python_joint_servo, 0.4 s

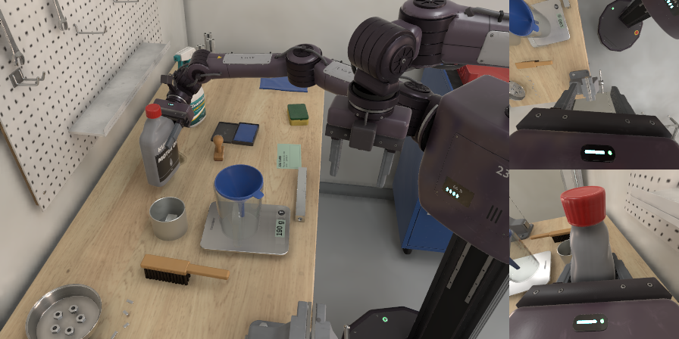R joints 104 85 -116 41 -42 72 -135, 496 -679 1058, 77 50 -40, 54 -84 0, 57. L joints 167 -12 -127 76 -49 85 -143, 394 -97 1296, 0 1 -100, -52 85 1, 64. Torso joints 730. Camera 833 223 1739, -45 -62 -64, -81 59 0
right.servo_j([1.819, 1.480, -2.028, 0.710, -0.725, 1.248, -2.353])
right.gripper.move(0.057)
left.servo_j([2.910, -0.204, -2.208, 1.330, -0.851, 1.482, -2.491])
left.gripper.move(0.064)
torso.move(0.730)

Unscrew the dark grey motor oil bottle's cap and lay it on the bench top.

right.servo_j([2.067, 1.457, -2.067, 0.825, -1.024, 1.135, -2.506])
right.gripper.move(0.047)
left.servo_j([2.927, -0.176, -2.229, 1.370, -0.684, 1.479, -2.663])
